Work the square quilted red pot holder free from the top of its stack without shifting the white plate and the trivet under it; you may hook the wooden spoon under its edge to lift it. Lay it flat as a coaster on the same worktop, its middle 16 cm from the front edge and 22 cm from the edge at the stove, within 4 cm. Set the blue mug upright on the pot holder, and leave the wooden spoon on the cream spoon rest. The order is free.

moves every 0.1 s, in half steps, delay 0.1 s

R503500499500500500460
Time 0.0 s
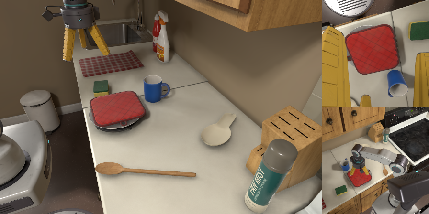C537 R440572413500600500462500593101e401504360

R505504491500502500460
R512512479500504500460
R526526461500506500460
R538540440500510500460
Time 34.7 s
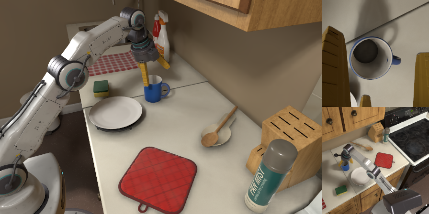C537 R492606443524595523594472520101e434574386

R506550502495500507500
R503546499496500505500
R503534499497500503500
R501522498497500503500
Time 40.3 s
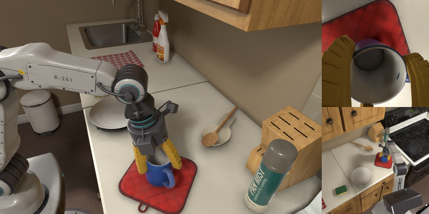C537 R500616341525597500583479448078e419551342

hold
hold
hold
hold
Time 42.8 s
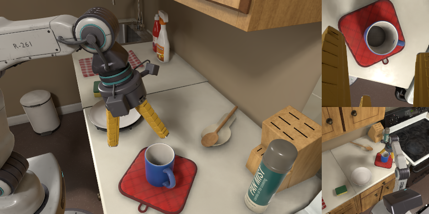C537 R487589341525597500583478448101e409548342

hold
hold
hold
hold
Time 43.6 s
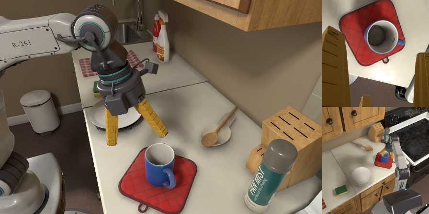C537 R487588341525597500583479448101e409548342

hold
hold
hold
hold
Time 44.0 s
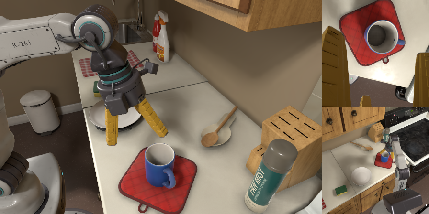C537 R487588341525597500583479448101e409548342

done
